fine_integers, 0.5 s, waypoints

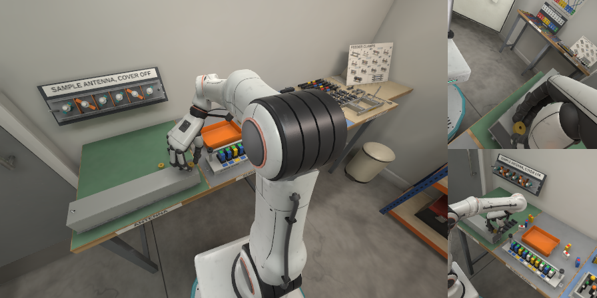R 460 119 105, -2 1 -100, -45 89 1, 20, tips 21 46 177, 34 85 179, 9 90 178, -14 57 94, -31 55 84. Base. Camera 19 131 611, 67 -23 -71, -32 -95 0
46026,11897,10485,7182,-30435,-164,2038,2113,4597,17653,3439,8498,17853,901,9032,17811,-1375,5737,9370,-3050,5544,8434,0,0,0

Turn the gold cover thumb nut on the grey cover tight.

45874,11778,10662,-7061,-30697,-180,268,2210,5518,17529,3257,8042,17763,901,8638,17713,-1375,5737,9070,-2950,5544,8234,-5,-14,-2
